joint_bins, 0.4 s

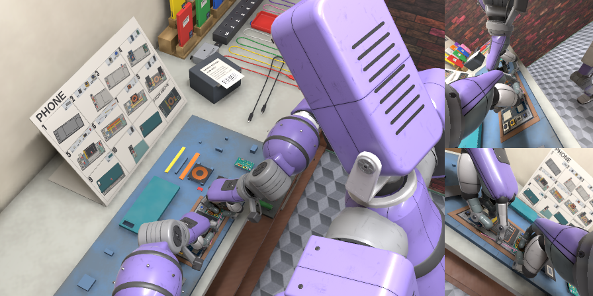R joints 74 41 -89 130 11 -87 86, 389 -65 13, 3 0 -100, 100 7 3, 1, tips 17 35 106, 18 60 108, 6 44 74, -10 40 66. L joints 91 46 -93 111 86 -46 -32, 391 50 26, 0 2 -100, 1 100 2, 0, tips 33 -78 94, 29 -111 121, 5 -40 64, -10 -38 59. Torso joints 444. Base. Camera 91 491 1057, 29 -56 -78, -88 -47 0

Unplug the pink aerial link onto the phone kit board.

128 128 128 128 127 128 128 0 129 132 125 129 123 125 128 128 126 128 128 126 128 128 128 128 128 128 128 0 128 128 128 128 129 129 128 128 128 128 128 128 128 128 128 128
